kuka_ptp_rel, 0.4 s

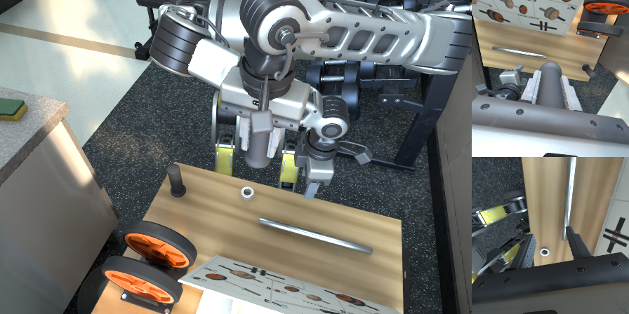R joints 114 -11 -112 88 -63 66 -4, 338 120 154, 0 0 -100, 100 5 0, 53. L joints 118 8 -87 71 115 -105 53, 436 -3 380, 0 0 -100, -24 -97 0, 32. Torso joints 409. Base. Camera 773 -6 763, -63 -6 -78, -11 99 1

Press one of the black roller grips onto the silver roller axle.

R: PTP_REL {A1 -11.79, A2 -7.09, A3 -2.10, A4 -19.79, A5 -4.27, A6 2.96, A7 2.37}
L: PTP_REL {A1 -0.11, A2 -0.01, A3 -0.06, A4 0.15, A5 -0.06, A6 0.14, A7 0.09}
L: GRIP(22.1)
SET_torso({t1 1.3})
